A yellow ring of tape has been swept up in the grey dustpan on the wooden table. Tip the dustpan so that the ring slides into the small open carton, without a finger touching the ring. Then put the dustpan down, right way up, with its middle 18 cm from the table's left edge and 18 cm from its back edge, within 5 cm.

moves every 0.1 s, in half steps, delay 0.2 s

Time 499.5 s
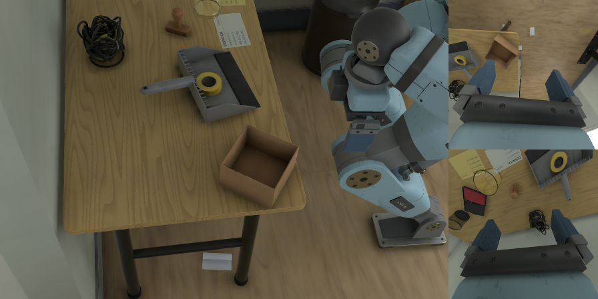C554 R495683511500600500501500400094e540647600 L561680393500600500501500400094e642653337

hold
L500506500
L500514500
L501532502500498500500
L499552504500496500500
L491570510500494500500e498518501
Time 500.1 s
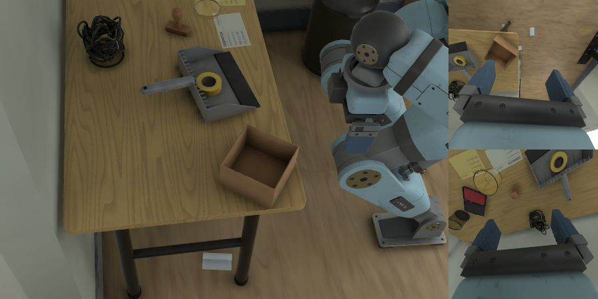C554 R495683511500600500501500400094e540647600 L561682393500600500502500400094e642654337

L483584518500492500500e482546508
L472586529500492500500e465598520
L459582541500492500500
L450572551500492500500
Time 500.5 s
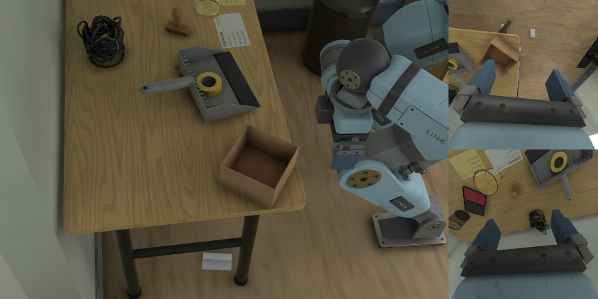C554 R495683511500600500501500400094e540647600 L559699396500600500507500400094e641662338

L441558558500492500500e428586543
L434546562500492500500e417556543
L431538565501492502500e413536542
L429532566501492502500e414532546
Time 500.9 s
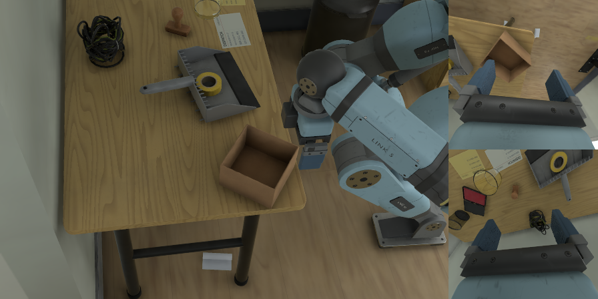C554 R495683511500600500501500400094e540647600 L547714407501600500513500401094e627686347

L428524567501490502500e413524548
L426520567500490500500e414520552
L426516567500492500500e419524559
L426514569501492502500e420512557
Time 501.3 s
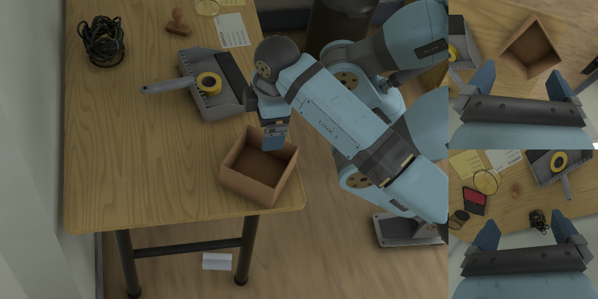C554 R495683511500600500501500400094e540647600 L531720423500600500520500402094e607694357

L426514569501492502469e422500556
L426512567501492502500e427504565
L426512567500492500500
L426512567502492499500
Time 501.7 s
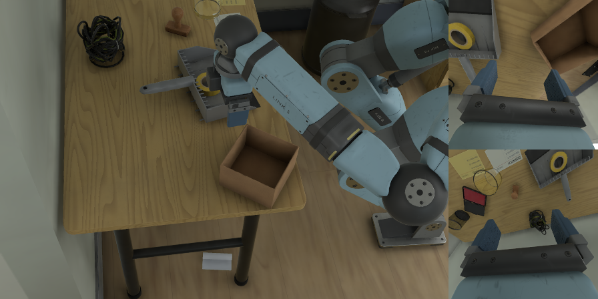C554 R495683511500600500501500400094e540647600 L514723438500600499525499403077e589697370

L426514567503490501500
L428516567501490502500
L431520564501492502500
L438520555501494502500
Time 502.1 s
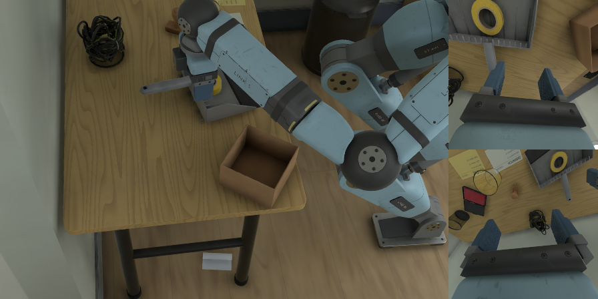C554 R495683511500600500501500400094e540647600 L498726453501600500532500405063e574699387

L451520542500494500500
L467518528
L480512517503498501500
L490508508503498501500
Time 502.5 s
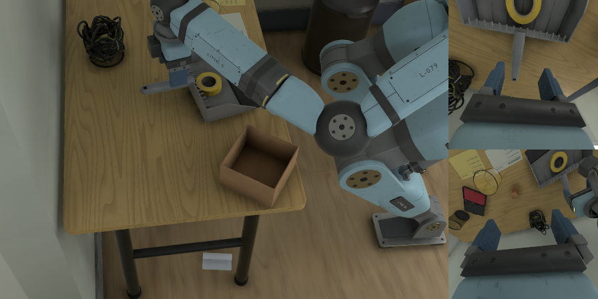C554 R495683511500600500501500400094e540647600 L485730465501600499536499407063e564698403

hold
hold
L499500498
hold
L500502500
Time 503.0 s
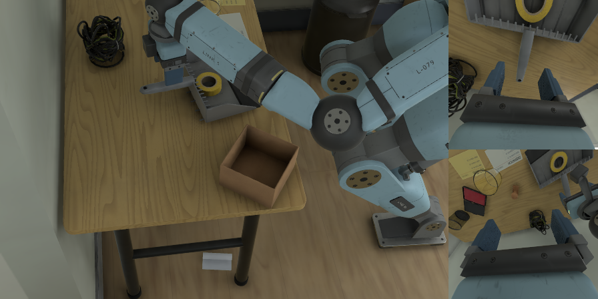C554 R495683511500600500501500400094e540647600 L483732467500600500537500407063e562698407

L500510500
L500522500
L500540500
L500554500500500500493
L500556500e506514504
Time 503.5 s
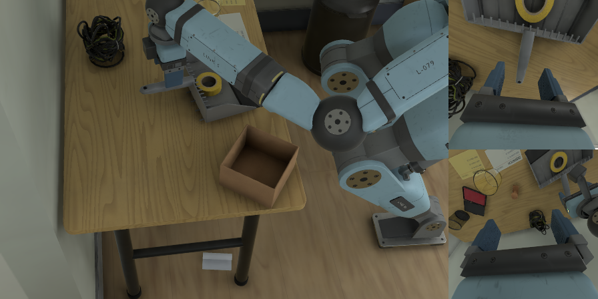C554 R495683511500600500501500400094e540647600 L483734467500600500537500407063e563699407

L500546500
L500530500500500500494
L501518502
L500508500
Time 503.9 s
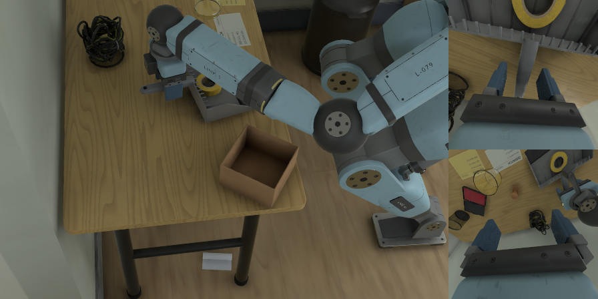C554 R495683511500600500501500400094e540647600 L483746467500600500537500407056e564702408

hold
L500500500500500500493
hold
L500500500500500500493
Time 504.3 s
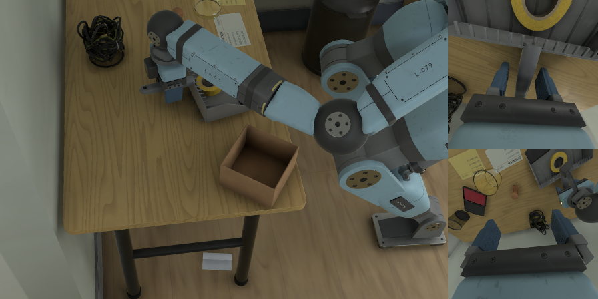C554 R495683511500600500501500400094e540647600 L483748467500600500537500407050e565703409

hold
L500500500500500500493
hold
L500500500500500500493
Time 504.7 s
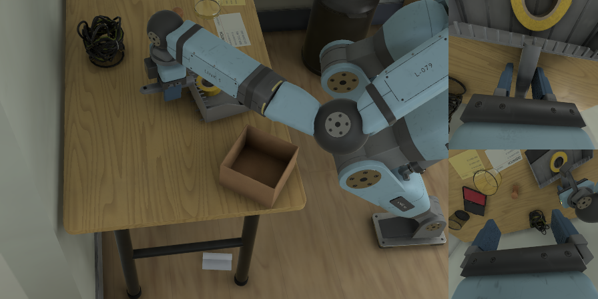C554 R495683511500600500501500400094e540647600 L483748467500600500537500407036e565703409

hold
L500500500500500500493
hold
hold
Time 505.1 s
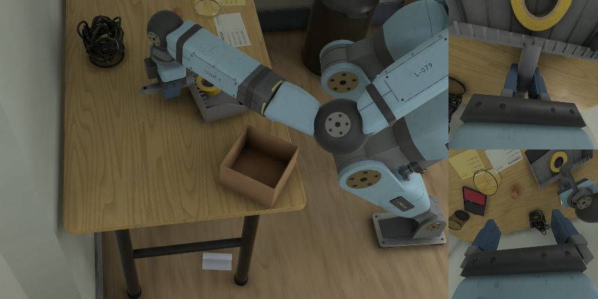C554 R495683511500600500501500400094e540647600 L483748467500600500537500407022e565703409

L502496499
L502490499500500500493
L500480500
L498466501
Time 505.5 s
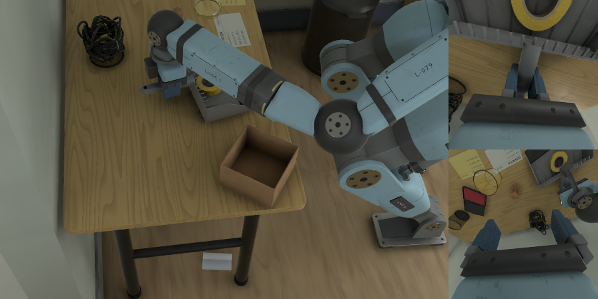C554 R495683511500600500501500400094e540647600 L483748467500600500537500407020e565703408

L500454500
L500450500
L500458500
L500472500
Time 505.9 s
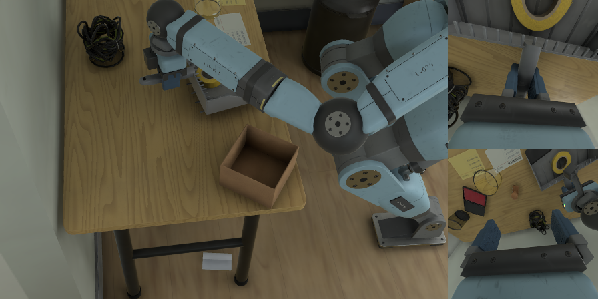C554 R495683511500600500501500400094e540647600 L483740467500600500537500407020e564701407

L500484500
hold
hold
hold
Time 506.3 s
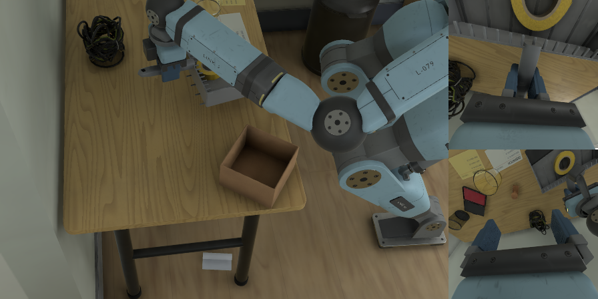C554 R495683511500600500501500400094e540647600 L483734467500600500537500407020e563699407

L499496496499502498500
L499490492499506498500
L497482486500510500500
L497476480502516499500
L495468472502522499500
